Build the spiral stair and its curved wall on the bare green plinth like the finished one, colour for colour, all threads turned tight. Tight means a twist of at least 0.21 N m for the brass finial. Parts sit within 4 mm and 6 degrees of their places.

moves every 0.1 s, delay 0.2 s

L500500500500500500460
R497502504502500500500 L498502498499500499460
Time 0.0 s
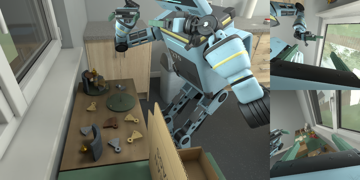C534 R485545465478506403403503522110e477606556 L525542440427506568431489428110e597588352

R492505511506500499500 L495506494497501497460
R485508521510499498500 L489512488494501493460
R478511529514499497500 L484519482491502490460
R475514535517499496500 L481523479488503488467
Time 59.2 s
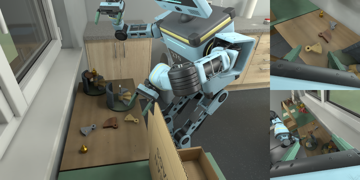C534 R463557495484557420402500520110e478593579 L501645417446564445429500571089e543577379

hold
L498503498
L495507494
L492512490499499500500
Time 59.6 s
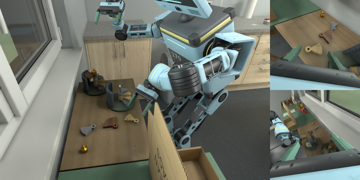C534 R463557495484557420402500520110e478593579 L500646416446564445429500570089e543577379

L491516489
L492517493
L496515496500500501500
L499512499e498505503
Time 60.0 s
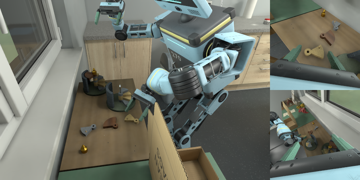C534 R463557495484557420402500520110e478593579 L497652412447563444428501569089e544581378

L500508500
hold
hold
L500500500500500500460
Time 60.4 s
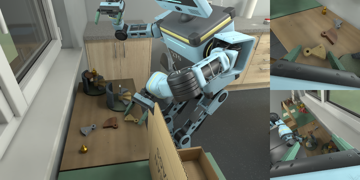C534 R463557495484557420402500520110e478593579 L496656412446563444428500569089e543583379

L500500500500500500460
L500500500500500500460
L500500500500500500460
L500499500500500500490
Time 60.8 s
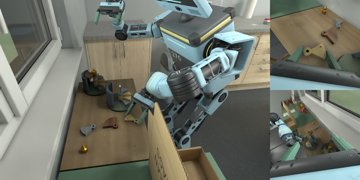C534 R463557495484557420402500520110e478593579 L496656412446563444428500569072e543583379

L500495500500500500490
L500490501500500500490
L500482506500502500500
L500474513500505500500
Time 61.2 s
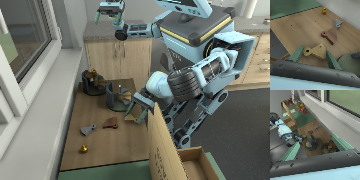C534 R463557495484557420402500520110e478593579 L496654412446563444428500569072e544581379

L500470523500510500500e496479505
L499469533500515500500e494477508
L499469540500517500500e492477512
L499469543500518500500
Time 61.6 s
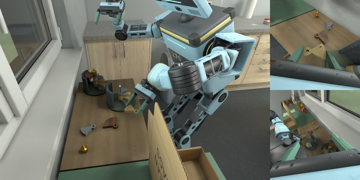C534 R463558495484557420402500520110e478593579 L496641422439563452439500579072e542573380

L500470544500519500500
L500470544500519500500
L500473544500519500500e493481515
L500478544500519500500e494481517
